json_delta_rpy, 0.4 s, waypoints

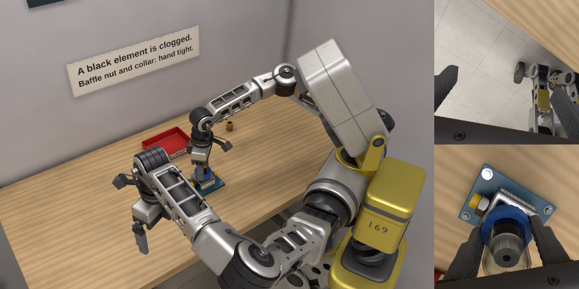R 492 13 70, 0 0 -100, -37 93 0, 54. L 354 391 255, 0 0 -100, 0 -100 0, 110. Base. Camera -87 854 1047, 40 -65 -65, -85 -53 1

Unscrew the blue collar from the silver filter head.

{"right": {"position": {"x": -1.0, "y": 0.2, "z": -0.2}, "rotation": {"roll": 0.0, "pitch": 0.0, "yaw": 55.9}, "grip": 0.40}, "left": {"position": {"x": -0.2, "y": 0.0, "z": 0.4}}, "base": {"forward": 0.2, "left": 0.1, "turn_left": 0.0}}
